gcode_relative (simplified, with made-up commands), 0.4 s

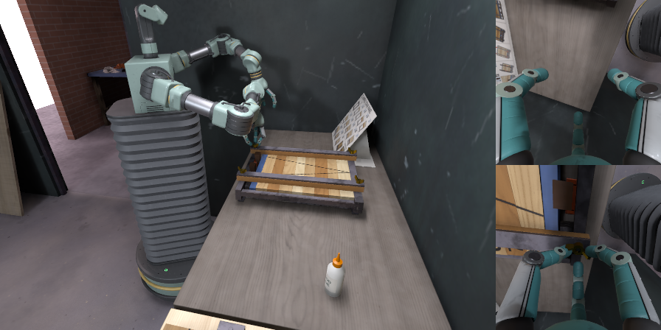R 449 -165 131, 1 0 -100, -66 75 0, 24, tips 0 -20 147, 17 11 147, -18 10 147. L 547 34 240, 23 -8 -97, -93 -31 -20, 100, tips 0 58 147, 51 -29 146, -50 -29 147. Base. Camera 186 -1344 663, 16 86 -48, 98 -20 -3

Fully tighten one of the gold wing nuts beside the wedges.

T1 G91 G1 X-2.0 Y-0.6 Z35.1 A-0.2 B0.3 C9.4 S25.4
T1 M100 (index) -1.4 1.4 -0.8
T2 G91 G1 X0.1 Y-0.8 Z-0.1 A0.0 B0.0 C0.0 S100.1
M100 (base) -0.2 -0.1 0.0
